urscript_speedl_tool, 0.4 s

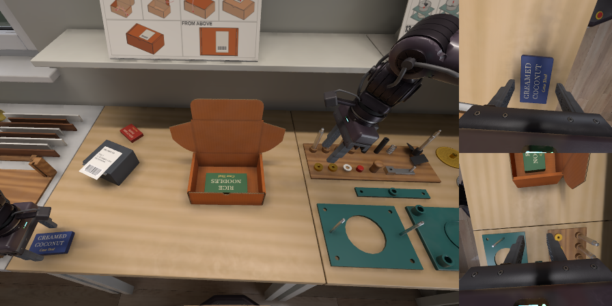R 260 436 359, -20 98 2, 3 -1 100, 40. L -502 612 187, 0 100 -1, 8 -1 -100, 76. Base. Head 0 51. Camera 649, 0 78 63, 100 0 0

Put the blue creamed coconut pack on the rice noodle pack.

speedl(in_tool([0.000, 0.000, 0.000, 0.00, 0.00, 0.00]), a=5) # right
rq_move(161) # right
speedl(in_tool([0.000, 0.001, 0.048, 0.00, 0.00, 0.00]), a=5) # left
rq_move(93) # left
set_base([0.000, 0.000, 0.000])
set_head([0.00, 0.00])
